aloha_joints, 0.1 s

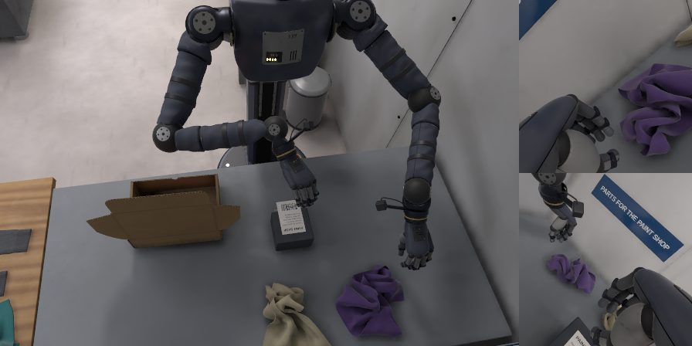R joints 58 28 -75 118 13 -73 63, 526 18 202, 34 13 -93, 85 38 36, 26, tips 15 26 124, 21 67 125, 4 67 125, -13 68 121, -28 70 109. L joints 58 39 -63 69 42 -46 33, 721 287 109, 15 1 -99, -99 3 -15, 18, tips 15 -32 124, 21 -64 126, 4 -65 125, -12 -66 122, -28 -68 109. Torso joints 798. Base. Camera 986 -212 1196, -49 9 -87, 14 99 3
[1.016, 0.683, -1.105, 1.208, 0.731, -0.798, 0.584, 0.19, 0.015, -0.032, 0.124, 0.021, -0.064, 0.126, 0.004, -0.065, 0.125, -0.012, -0.066, 0.122, -0.028, -0.068, 0.109, 1.009, 0.488, -1.312, 2.065, 0.229, -1.269, 1.093, 0.27, 0.015, 0.026, 0.124, 0.021, 0.067, 0.125, 0.004, 0.067, 0.125, -0.013, 0.068, 0.121, -0.028, 0.070, 0.109, 0.798, 0.000, 0.000, 0.000]

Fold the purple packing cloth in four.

[1.023, 0.615, -1.118, 1.132, 0.743, -0.859, 0.591, 0.23, 0.015, -0.028, 0.124, 0.021, -0.065, 0.125, 0.004, -0.065, 0.125, -0.012, -0.066, 0.122, -0.028, -0.068, 0.109, 1.008, 0.488, -1.312, 2.065, 0.230, -1.268, 1.093, 0.27, 0.015, 0.026, 0.124, 0.021, 0.067, 0.125, 0.004, 0.068, 0.125, -0.013, 0.068, 0.121, -0.028, 0.070, 0.109, 0.798, 0.000, 0.000, 0.000]
